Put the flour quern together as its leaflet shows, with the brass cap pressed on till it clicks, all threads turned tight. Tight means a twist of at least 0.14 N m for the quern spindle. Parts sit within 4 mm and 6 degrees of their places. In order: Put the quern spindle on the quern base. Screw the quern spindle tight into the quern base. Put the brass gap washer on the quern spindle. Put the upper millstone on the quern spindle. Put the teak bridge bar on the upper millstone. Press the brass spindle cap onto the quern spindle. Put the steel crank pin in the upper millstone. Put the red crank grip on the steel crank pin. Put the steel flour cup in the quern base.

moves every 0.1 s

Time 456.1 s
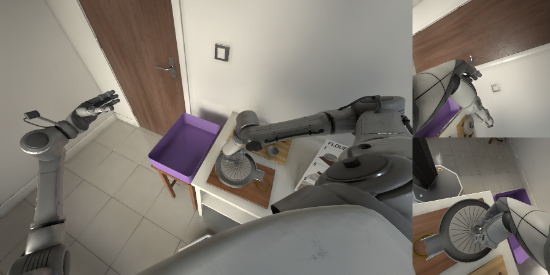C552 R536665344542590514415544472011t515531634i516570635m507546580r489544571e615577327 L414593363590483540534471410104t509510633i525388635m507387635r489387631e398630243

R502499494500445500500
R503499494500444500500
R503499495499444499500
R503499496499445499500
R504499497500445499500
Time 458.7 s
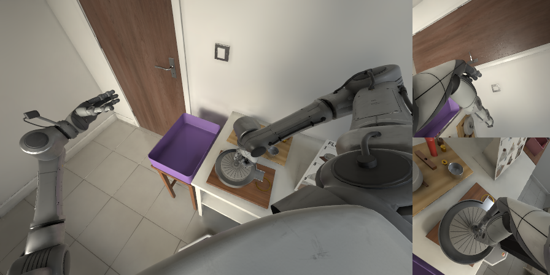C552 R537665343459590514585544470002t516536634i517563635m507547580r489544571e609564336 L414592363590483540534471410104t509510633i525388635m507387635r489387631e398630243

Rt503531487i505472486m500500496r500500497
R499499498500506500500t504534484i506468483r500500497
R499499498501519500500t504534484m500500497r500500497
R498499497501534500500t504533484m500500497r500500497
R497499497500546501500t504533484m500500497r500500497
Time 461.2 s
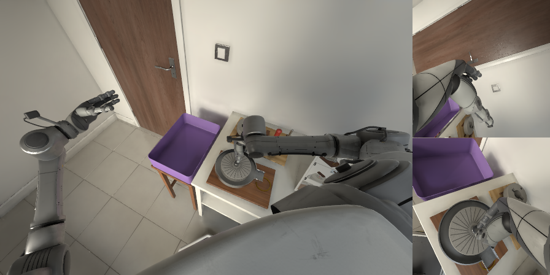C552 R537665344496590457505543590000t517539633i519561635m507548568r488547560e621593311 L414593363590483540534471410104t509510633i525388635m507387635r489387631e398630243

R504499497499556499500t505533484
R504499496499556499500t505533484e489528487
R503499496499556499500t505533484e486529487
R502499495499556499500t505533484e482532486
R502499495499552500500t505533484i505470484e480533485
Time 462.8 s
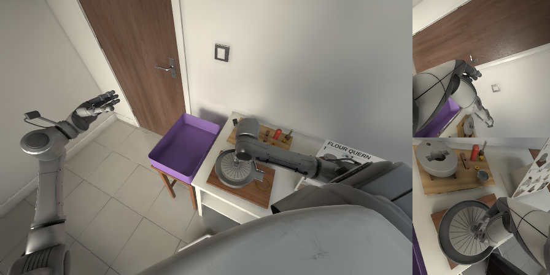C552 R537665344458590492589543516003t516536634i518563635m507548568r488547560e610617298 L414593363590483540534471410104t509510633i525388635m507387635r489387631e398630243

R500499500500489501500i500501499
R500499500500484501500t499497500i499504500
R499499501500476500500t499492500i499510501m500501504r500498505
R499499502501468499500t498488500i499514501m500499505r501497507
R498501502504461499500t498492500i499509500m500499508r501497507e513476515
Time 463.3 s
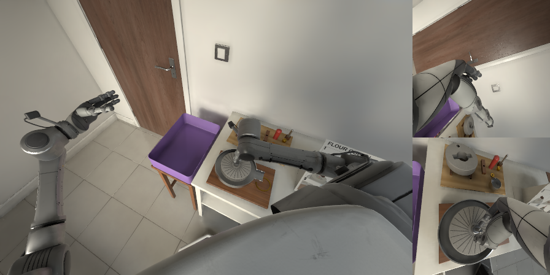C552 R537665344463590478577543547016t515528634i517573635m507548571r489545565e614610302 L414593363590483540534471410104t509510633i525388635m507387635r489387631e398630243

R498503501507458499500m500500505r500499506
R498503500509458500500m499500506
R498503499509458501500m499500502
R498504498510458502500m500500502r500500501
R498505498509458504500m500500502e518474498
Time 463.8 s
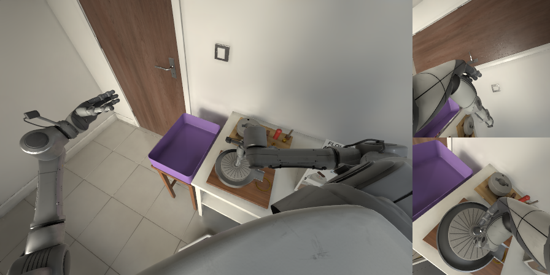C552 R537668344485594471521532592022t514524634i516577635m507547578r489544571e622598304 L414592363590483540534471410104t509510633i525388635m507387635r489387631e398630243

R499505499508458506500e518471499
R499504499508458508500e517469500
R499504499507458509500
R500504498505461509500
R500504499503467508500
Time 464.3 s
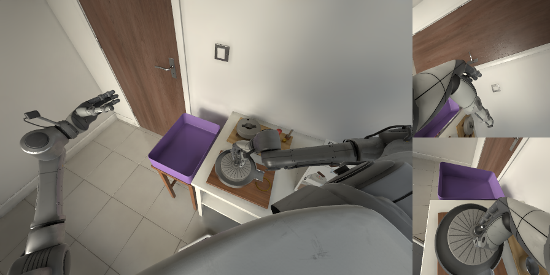C552 R537671344495597475448518584022t514524634i516577635m507547580r489544571e629583306 L414593363590483540534471410104t509510633i525388635m507387635r489387631e397630243

R500503500502477506500
R500501500501489504500
hold
R499498498
hold
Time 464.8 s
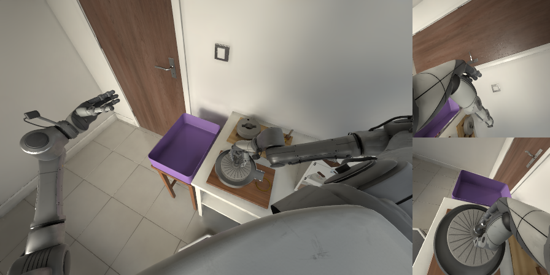C552 R537672344494597476431513571022t514524634i516577635m507547580r489544571e630578308 L414593363590483540534471410104t509510633i525388635m507387635r489387631e398630243

Rt500502500i500499500
Rt501504500i500497500
hold
Rt501503500i500497500
Rt501503500i500497500
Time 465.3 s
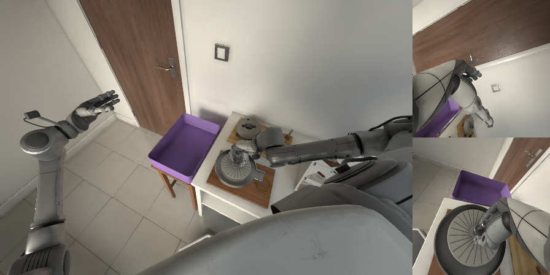C552 R537672345494597476431513571016t515529634i516574635m507547580r489544571e629578308 L414593363590483540534471410104t509510633i525388635m507387635r489387631e398630243

Ri500497500
Rt501503500i500497500
Ri500497500
Rt501503500i500497500
Rt500498500i500496500
hold
Rt501510498i501491498m500500499r500500499
Rt502521494i503482493m500500496r500500497
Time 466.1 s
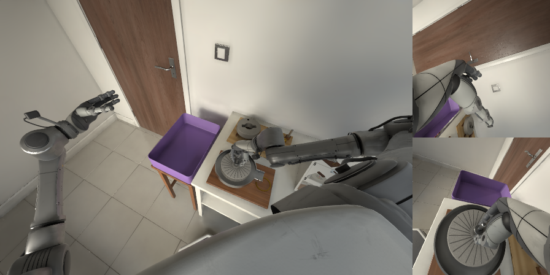C552 R537672345494597476431513571011t515531634i517569635m507547580r489544571e629578308 L414593363590483540534471410104t509510633i525388635m507387635r489387631e398630243

Rt503527491i504475490
R500499498500504500500t502527490i504475489m500500497r500500497
R499499497500511500500t502527490i504474489m500500497r500500497
R499498496500517500500t503528489i505474489m500500497r500500497
R499498496500519500500t503532487i505471487m500500497r500501497
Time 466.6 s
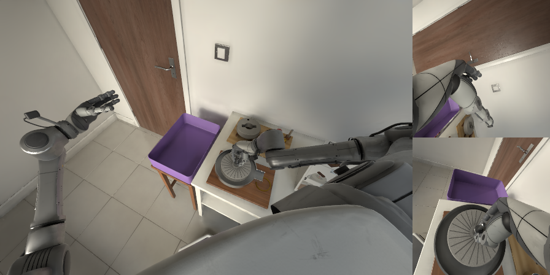C552 R537672344491597477441514580008t516533634i517568635m507547574r489544566e630582304 L414593363590483540534471410104t509510633i525388635m507387635r489387631e397630243

R499499496500520500500t504534485i506468485m500500497r500501497
R498498496500520500500t504533486m500500497r500501497
R498498496500520500500t503533486m500500497r500501497e497521486
R498499496500519500500t504533486m500500497e495521488
R498499496500519500500t504533485m500501498r500501499e494522487
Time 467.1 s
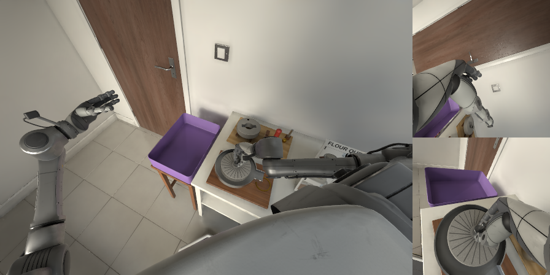C552 R537672344484597481473514595008t516534634i517568635m507547569r489545561e630593295 L414592363590483540534471410104t509510633i525388635m507387635r489387631e397630243

R498498496500520500500t504533486m500501498r500501499e492523487
R498499496500520500500t504533485
R498499496500520500500t503533486
R498498496500517500500t504533486
R497498497500513500500t504533486
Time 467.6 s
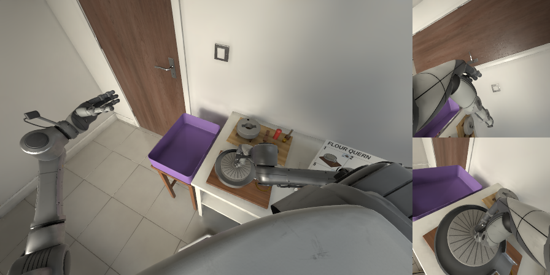C552 R537672344478597488506514599008t516534634i517568635m507548567r489546560e626604288 L414593363590483540534471410104t509510633i525388635m507387635r489387631e397630243

R497499497500509500500t504533486
R497498497500507500500t504533486
R498498497499507500500t504533486
R498499497499507500500t504533486
R498499497500507500500t503533486
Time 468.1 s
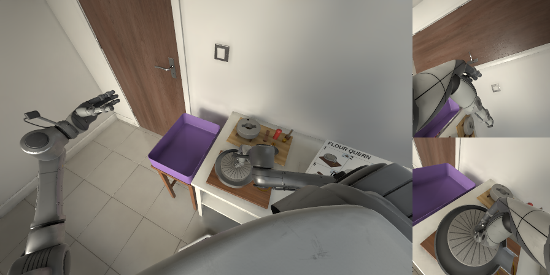C552 R537672344476597491519514597008t516534634i517568635m507548567r489546560e624609285 L414593363590483540534471410104t509510633i525388635m507387635r489387631e397630243

R498498497500507499500t503533486
R498498497500507499500t503533485
R497499497500507500500t503533486e493508501
R497499497500507500500t503533486
R497498497499507500500t503533486
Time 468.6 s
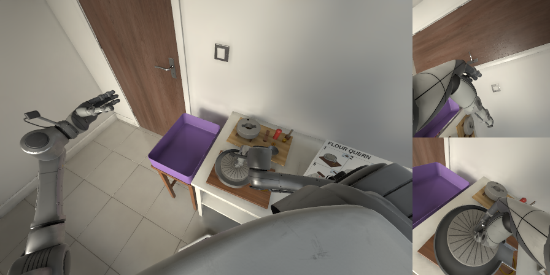C552 R537672344476597494530513594008t516534633i517568635m507548567r489546560e621612284 L414593363590483540534471410104t509510633i525388635m507387635r489387631e397630243

R497499498499510501500t503533486
R497499497500515501500t503533486
R496498497500515500500t503533486
Rt503533486
R496499498500503500500t503532486
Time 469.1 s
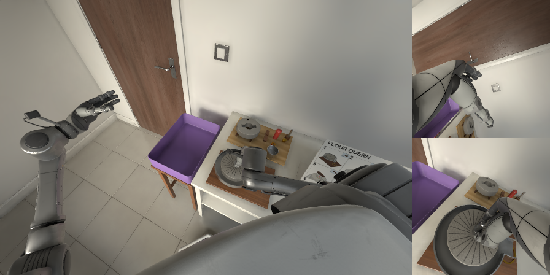C552 R537672343476597498548513587008t516534633i517568635m507548567r489546560e616618282 L414593363590483540534471410104t509510633i525388635m507387635r489387631e397630243

Rt503533486
R499499499500500500500t503533486
Rt503533486
Rt503533485
Rt503533485
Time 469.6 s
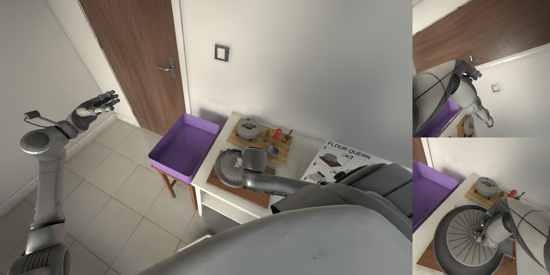C552 R538672344476597499547513587008t516534634i517567635m507548567r489546560e617618282 L414593363590483540534471410104t509510633i525388635m507387635r489387631e397630243

Rt503533485
R500499499500500500500t503533485
Rt503533485
Rt503533485
R499499499t503533485
Rt502522492i504479492
R498499499t500505499i501495499
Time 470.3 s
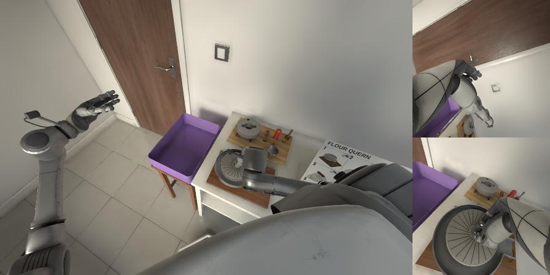C552 R538672343476597499547513587008t516534634i518567635m507548567r489546560e617618281 L414593363590483540534471410104t509510633i525388635m507387635r489387631e397630243

R498499499500501500500t500499500i499500500
R498499499i499500500
Rt500500499i500500499
Rt500500499i500500499
R499496499t500497500i500503500
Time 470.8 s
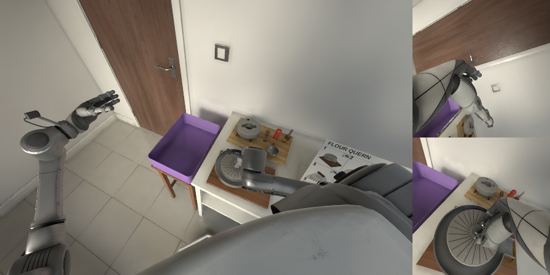C552 R538672343476597499548513587012t515531633i517570634m507548567r489546560e616619281 L414593363590483540534471410104t509510633i525388635m507387635r489387631e398630243

R500486499t499492500i500508500m500499505r500498504
R500476499t499493501i500509501m500499506r500499506
R500471499i499505501m500500507r500499506
R501470500499501500500i499500500m500500507r500499506e502493512
R506468503500506499500m500500506r500499505e500495514
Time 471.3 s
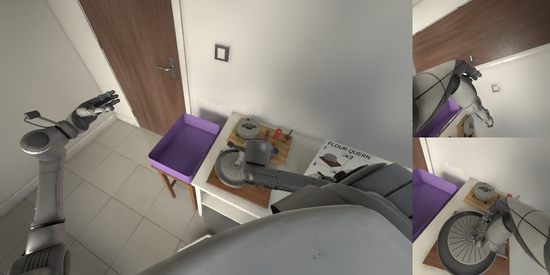C552 R538659344476597499549513586023t514524634i516578635m507547577r489544568e617617284 L414593363590483540534471410104t509510633i525388635m507387635r489387631e398630243

R514472508501511498500t500501500m500500502r500499504
R527489517501514498500i500499500m500500502
R538505525500515498500
R544514527500515497500e510491497
R544516528501514497500e509491499
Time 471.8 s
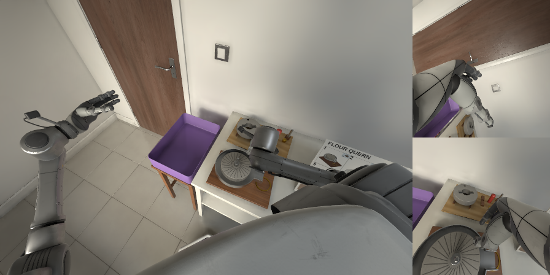C552 R555658355480598505570510571021t514525634i516577635m507547580r489543571e620614285 L414593363590483540534471410104t509510633i525388635m507387635r489387631e398630243

R545516529502514497500e506494499
R544516528502514497500e503497500
R544516528502515497500e500499502
R543516528502515497500e498500505
R543516529502514498500e496501507
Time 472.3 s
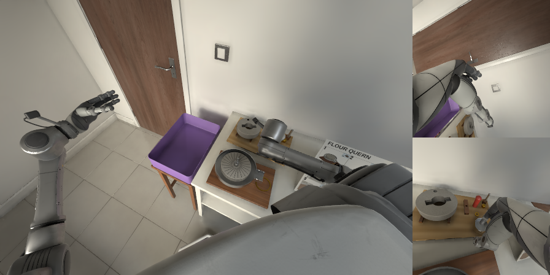C552 R578667371486598511586506551021t514525634i516577635m507547580r489544571e622611285 L414593363590483540534471410104t509510633i525388635m507387635r489387631e398630243

R544516529501514497500e495502510
R544516528501514497500e492503512
R542518527502515497500e490504514
R536522524502515497500
R527527518502513497500
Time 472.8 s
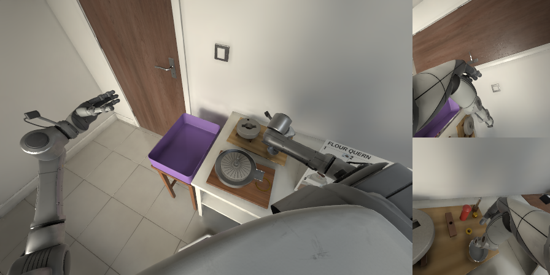C552 R599678385493599515596503528021t514525634i516577635m507547580r489544571e618613291 L414593363590483540534471410104t509510633i525388635m507387635r489387631e397630243

R514526511502510497500
R505520505501507498500
R500510500501504499500
R499503498
R500500498
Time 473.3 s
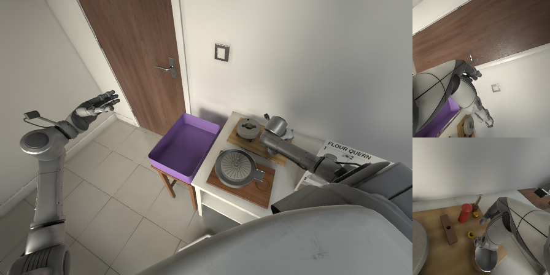C552 R602685388496599517598501519021t514525634i516577635m507547580r489544571e612617293 L414593363590483540534471410104t509510633i525388635m507387635r489387631e398630243

hold
R500502500
R500512501
R499520502
R499520502
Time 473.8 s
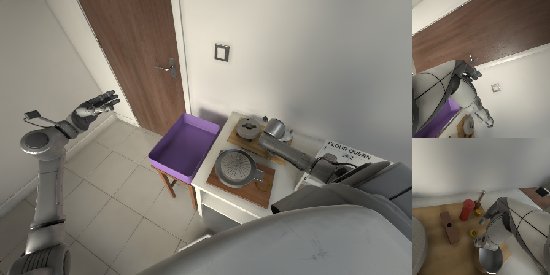C552 R602691389496599516598501519021t514525634i516577635m507547580r489544571e610619294 L414593363590483540534471410104t509510633i525388635m507387635r489387631e398630243

R499516502501500499500e492504506
R500513501
R500511500
hold
hold
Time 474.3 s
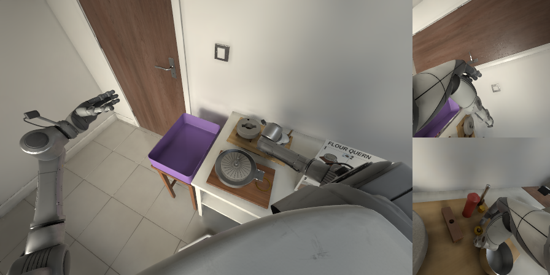C552 R602697389497598517598500519021t514525634i516577635m507547580r489544571e607621296 L414592363590483540534471410104t509510633i525388635m507387635r489387631e397630243

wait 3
Ri500501500
Rt501504500i500497500
Rt501505500i500496500
hold
Rt501504500i500496500
Rt501504500i500496500
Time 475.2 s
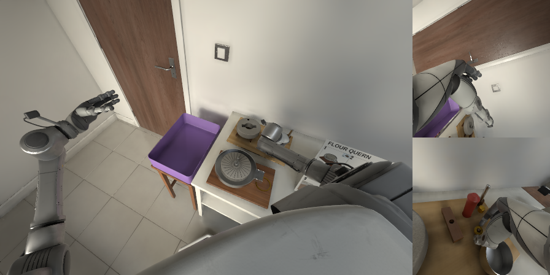C552 R602697390497598517598500519014t515530634i517573635m507547580r489544571e607621296 L414592363590483540534471410104t509510633i525388635m507387635r489387631e397630243

Ri500496500
Rt501503500i500496500
Rt500499500i499500500
Rt500504499i500496499m500500499r500500499
Rm500500497r500500497
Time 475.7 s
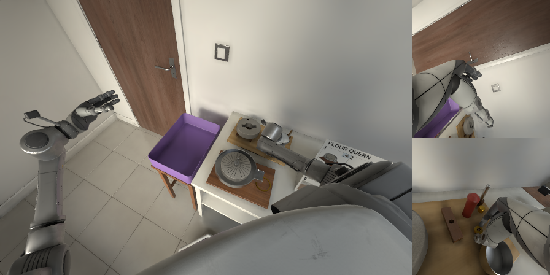C552 R602697390497598517598500519010t516532634i516570635m507547580r489544571e607621296 L414592363590483540534471410104t509510633i525388635m507387635r489387631e397630243

R499495499t500505499i501495499m500500496
R499488499500499500500t500505499r500500497
R498479497500496500500t500505499m500500497r500500497
R496473495500493500500t500505499i500495499m500500497r500500497
R488469489500489500500t500506499m500500497r500501497
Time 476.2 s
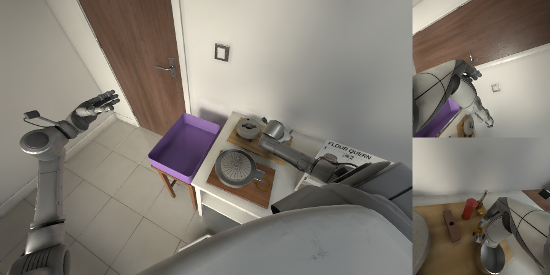C552 R601690389496598517597499525009t516533634i517569635m507547574r489544566e611618294 L414592363590483540534471410104t509510633i525388635m507387635r489387631e398630243

R476468482500486500500t501507498i501493498m500500497e520487488
R467471476500484500500t500508498i501492498m500500497r500501498e518488487
R462475473500484500500t501509498i502491498m500500497r500501498e514491488
R460478471499485500500t500509498i501491498m500501497r500501497e510494489
R459478471499485501500t500506498i501495498e508495492
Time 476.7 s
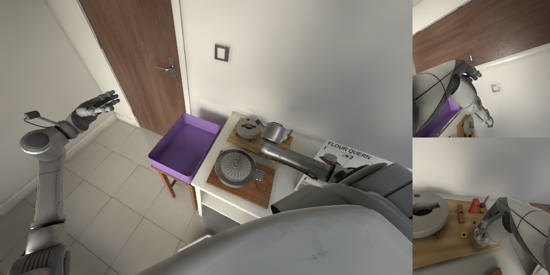C552 R585676377492598516587499549000t517542632i518560633m507548569r489545562e620613287 L414593363590483540534471410104t509510633i525388635m507387635r489387631e398630243

R463481473499486501500t499494502i499505502m499499511r500498509e506496494
R478488484500491501500t499496503i499504503
Rt499497502
Rt500503501i500496501
Rt501505500i501494500
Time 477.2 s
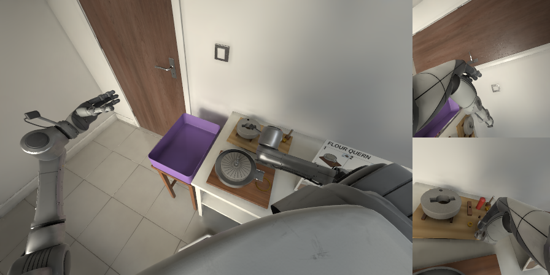C552 R575671371489598514580500560000t517540634i517562636m506547580r489543571e622612285 L414593363590483540534471410104t509510633i525388635m507387635r489387631e398630243

Rt501505500i501493499
R501501501499503499500t500496500i500503499
R505507507496510498500t499491500i499509500
R507512512494515498500t498488500i498512500
R508513515493516498500t498489500i499512500
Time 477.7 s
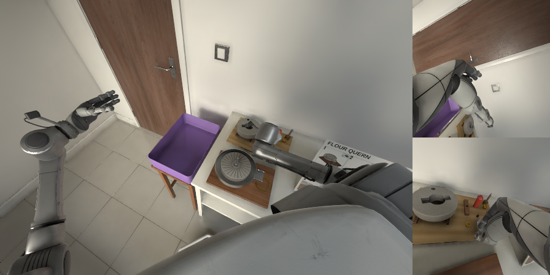C552 R577674374493599510586501550005t516535635i517566636m506547580r489543571e617615289 L414593363590483540534471410104t509510633i525388635m507387635r489387631e398630243

R508513515493517497500t498490500i499511500
R508512515493517497500
R508513514494517497500
R509513514494517497500e473505527
R508514513493517497500
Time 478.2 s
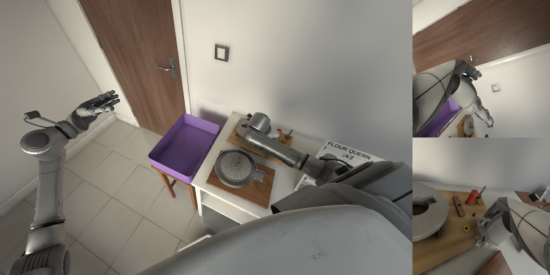C552 R582682381498600499598502521020t514525635i516577636m506547580r489543571e603621300 L414593363590483540534471410104t509510633i525388635m507387635r489387631e398630243

R507514512493517497500
R505517509494514498500
R504520507
R503521503500502499500
R502519501
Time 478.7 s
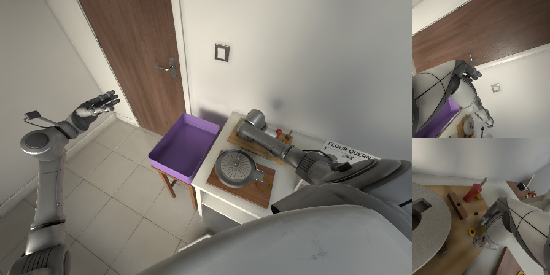C552 R585692386500600491600500502021t514525635i516577636m506547580r489543571e592623309 L414593363590483540534471410104t509510633i525388635m507387635r489387631e398630242

R500516499
R500512499
R499508499
R498503499
R496500498
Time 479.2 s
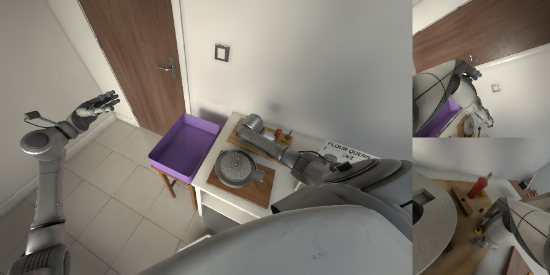C552 R585698386500600491600500502021t514525635i516577636m506547580r489543571e589624309 L414593363590483540534471410104t509510633i525388635m507387635r489387631e398630242

R493499498
R491499498
R489498499
R489498499
R489499499e494500506
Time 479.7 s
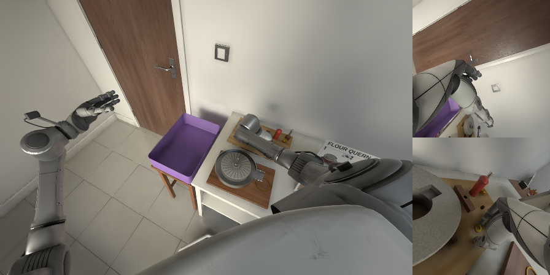C552 R580698386500600492600500502021t514525635i516577636m506547580r489543571e587625310 L414593363590483540534471410104t509510633i525388635m507387635r489387631e398630243

R489499499
R489499499
R491497498
R497493498
R501488499500498500500
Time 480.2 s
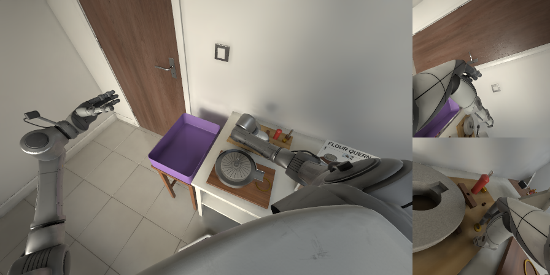C552 R576697386500600492600500503021t514525635i516577636m506547580r489543571e585625310 L414593363590483540534471410104t509510633i525388635m507387635r489387631e398630243

R503486498501494500500
R502486498502489501500
R502486499503486501500
R501486499503485501500
R501485499503484501500
